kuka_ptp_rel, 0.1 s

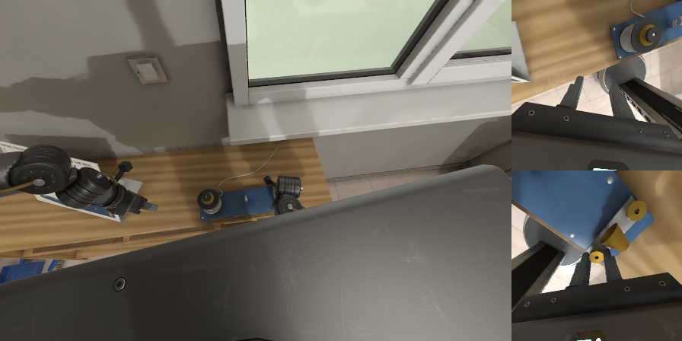R joints -6 7 -37 101 57 -92 115, 311 -171 51, 1 0 -100, 72 -69 0, 23. L joints 82 54 -118 125 -51 -20 -66, 370 290 230, 5 -20 -98, -62 -78 12, 46. Torso joints 913. Base. Camera 111 -14 848, 43 -11 -90, -24 -97 0

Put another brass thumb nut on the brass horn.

R: PTP_REL {A1 -0.08, A2 -0.26, A3 0.39, A4 -0.09, A5 -0.10, A6 0.25, A7 -0.32}
R: GRIP(0.0)
